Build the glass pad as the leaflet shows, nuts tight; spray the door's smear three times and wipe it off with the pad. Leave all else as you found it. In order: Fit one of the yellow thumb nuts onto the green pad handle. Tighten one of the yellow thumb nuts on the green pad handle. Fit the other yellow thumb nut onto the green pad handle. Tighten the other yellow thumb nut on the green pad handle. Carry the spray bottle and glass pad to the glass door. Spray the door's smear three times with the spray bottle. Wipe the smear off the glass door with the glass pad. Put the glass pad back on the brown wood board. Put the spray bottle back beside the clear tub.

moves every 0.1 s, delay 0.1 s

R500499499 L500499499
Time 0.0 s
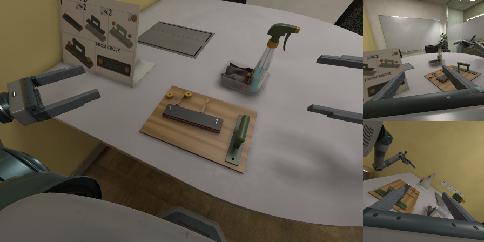C553 R586569335407507536530457585128e639615243 L436575345580507559560497420128e391642260 E522553

R500497499 L500498499
R500493499e500494501 L500493499e500494501
R500486499e500487501 L500487499e500487500
R500479499e499480500 L500479499e501479500
R499472499e500473501 L499472499e499473501
R499466499e501469502 L499465499e496469504
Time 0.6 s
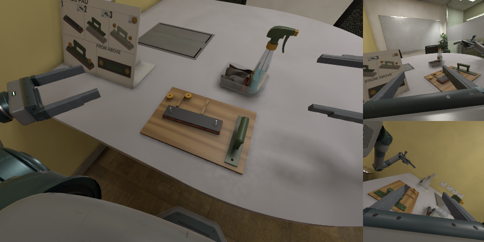C553 R586569335407507536530457585128e639615244 L437575345580507559560496420128e391642260 E522553

R499464499e501468502 L499464499e495468504
R500466499e501469502 L500466499e497469503
R500468499e500470501 L500468499e499470501
R500469499e500470501 L500469499e500470501
R500469499e500470501 L500469499e500470501
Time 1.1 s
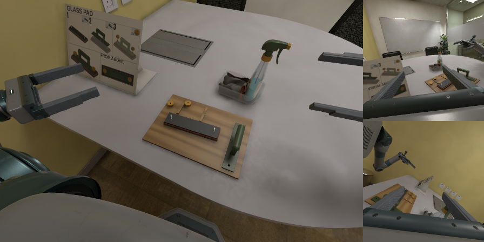C553 R586568335407507536530457585128e639615244 L436573345580507559560496420128e389641261 E522553

R500471499e499471500 L500471499e501471500
R500471499e499471500 L500471499e501471500
R500470499e500470500 L500469499e500471500
R500469499e500470501 L499469499e500470501
R500469499e500470501 L499469499e500470501
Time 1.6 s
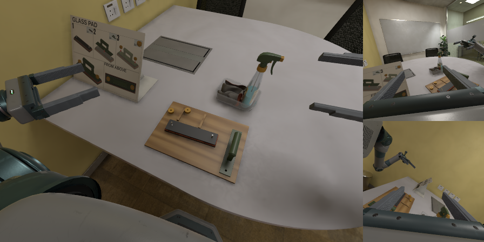C553 R586568335407507536530457585128e639615244 L437573345580507559560496420128e389641261 E522553

R499470499e500471501 L499470499e501471500
R499470499e500471501 L500470499e501471500
R499470499e500471500 L500470499e501471500
R500472499e499472500 L500472499e502472499
R500476499e498474498 L500476499e505474496
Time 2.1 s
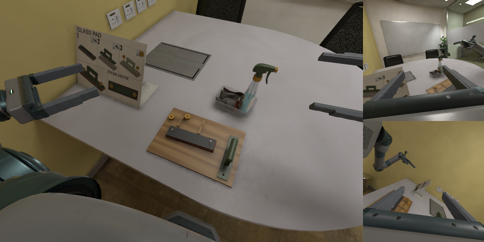C553 R586568335407507536530457585128e639615244 L436573345580507559560496420128e389641261 E522553

R500483499e498480498 L500483499e506481496
hold
hold
hold
hold
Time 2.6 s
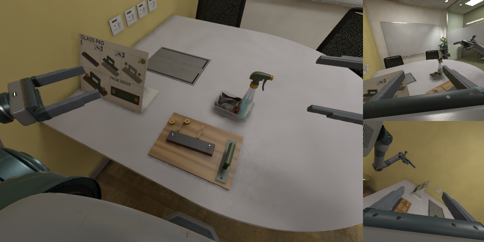C553 R586570335407507536530457585128e639616243 L436575345580507559560496420128e391642260 E522553

hold
B498503499
B492511498
B484522496
B477533494
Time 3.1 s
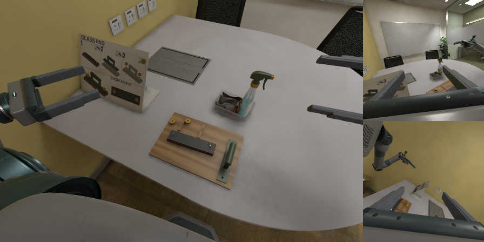C553 R586570335407506536530457585128e638615243 L436575345580507560560497420128e390642260 E522553

B471542493
B466548492
B463552491
R500499499 B462554490
B462554490
